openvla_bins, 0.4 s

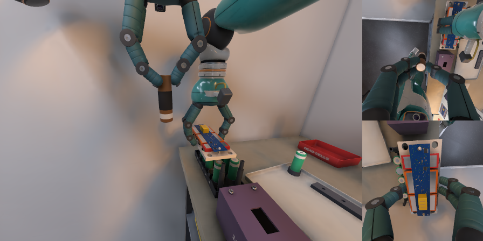R 69 43 320, 0 94 33, -98 6 -17, 62, tips 0 -40 145, 12 39 146, -12 39 146. L -21 -65 174, -1 94 34, 99 -5 16, 9, tips 0 13 144, 12 -13 146, -12 -14 146. Base. Head 33 20. Camera 267, 0 -94 -34

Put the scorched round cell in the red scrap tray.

145 133 134 130 128 126 95 128 128 128 128 128 128 128 128 128 128 128 128 128 128 128 0 128 128 128 128 128 128 128 128 128 128 128 128 128 128
